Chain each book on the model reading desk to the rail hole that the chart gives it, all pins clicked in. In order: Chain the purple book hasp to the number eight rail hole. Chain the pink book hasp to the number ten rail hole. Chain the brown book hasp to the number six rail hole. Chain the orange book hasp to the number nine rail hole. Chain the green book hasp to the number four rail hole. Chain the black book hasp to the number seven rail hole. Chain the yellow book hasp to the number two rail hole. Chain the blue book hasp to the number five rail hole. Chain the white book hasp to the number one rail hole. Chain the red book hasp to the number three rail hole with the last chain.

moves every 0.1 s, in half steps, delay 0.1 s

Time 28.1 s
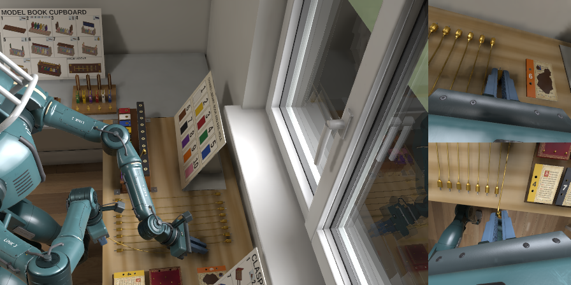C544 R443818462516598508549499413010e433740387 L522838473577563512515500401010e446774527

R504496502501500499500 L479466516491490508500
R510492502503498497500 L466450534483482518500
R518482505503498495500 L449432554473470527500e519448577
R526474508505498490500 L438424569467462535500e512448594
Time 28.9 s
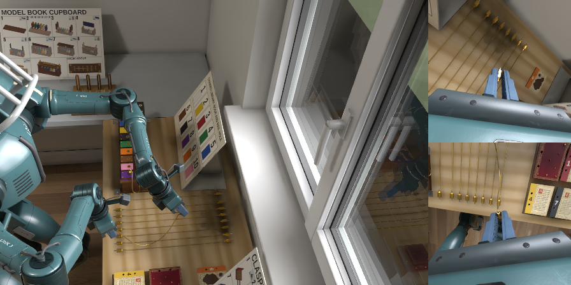C544 R451811465524596514551500414010e432738385 L501813493546588508555479419010e449760555

R535464512506496489500 L419450581460456542500
R536464513508496488500 L416462580460456542500
R538464512508498488500 L415470582460456542500
R538464512508496488500 L415470582460456542500
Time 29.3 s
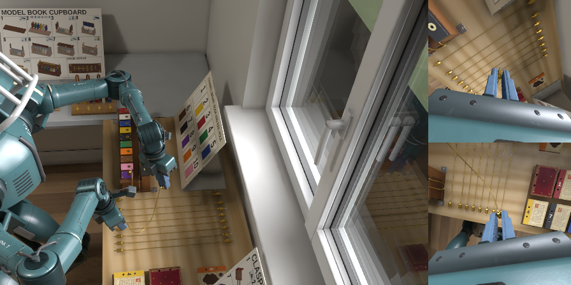C544 R459803467531593520554500416010e430736384 L484803510519598491583479449010e442759578

R535466512506496489500 L418468579460458542500e424510601
R533468510508496490500 L425468572463460539500e417506593
R525474510506498492500 L443476556471468531500
R518484505503498495500 L461486538482478522500
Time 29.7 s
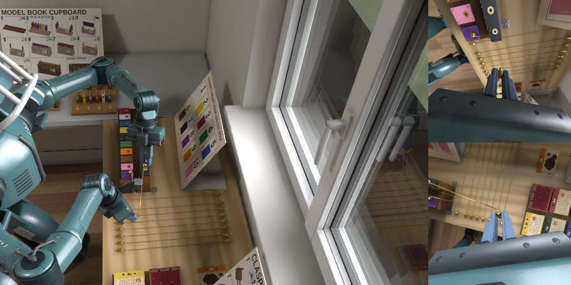C544 R466796470537589525556500417010e429735384 L468796526499594466598494480010e427761600

R510492502 L479490519489490512500
R503498500501500499500
hold
hold
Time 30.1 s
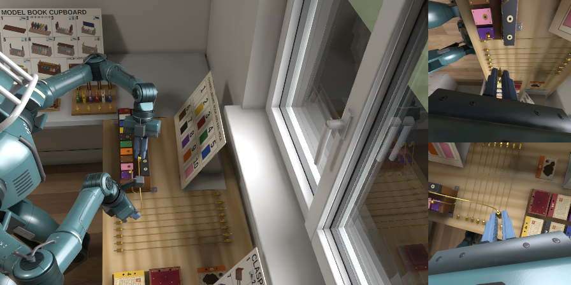C544 R468795470539588527556500417010e429735384 L464794529495591460599500487010e420762606

hold
hold
hold
hold
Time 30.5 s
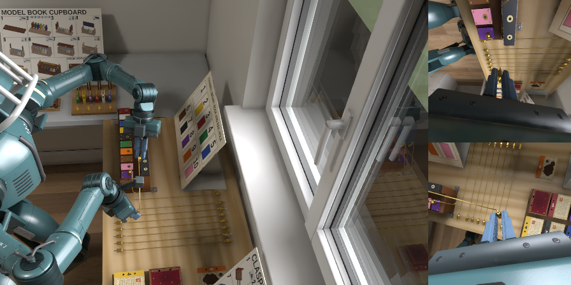C544 R468795470539588527556500417010e429735384 L464795529495592460599500487010e420762606

hold
hold
hold
hold
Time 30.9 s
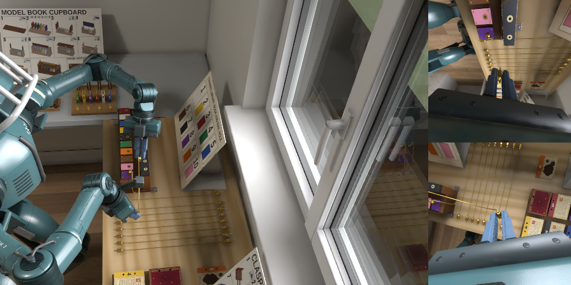C544 R468795470539588527556500417010e429735384 L464795529495592460599500487010e420762606

hold
hold
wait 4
R500504508 L500504506494500500500
R499508517501500499500 L501508513486500502500
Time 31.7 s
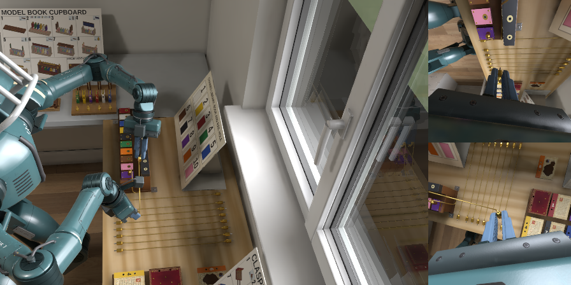C544 R468795470539588527556500417010e429735384 L464795529495592460599500487010e420762606

R497516530503500495500e516498524 L502514523474500504500
R495522542505500493500 L504518529467500505500
R491524565506500489500 L504516529471500504500
R486522586508500488500 L504514523479500503500
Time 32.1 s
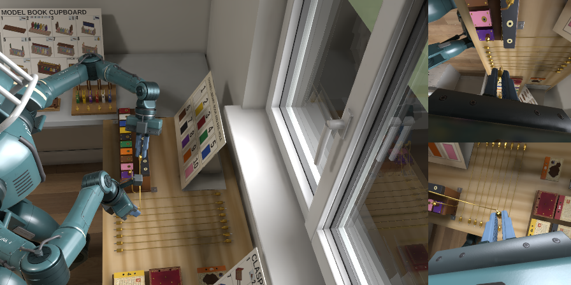C544 R467798476542586528556500417010e433735388 L465797533493584446599500487010e413766610

R477520609509500486500 L504512513
R473516626511500485500 L505510509
R471514636511500485500 L504508507500500500500
R471514636511500485500 L503508506
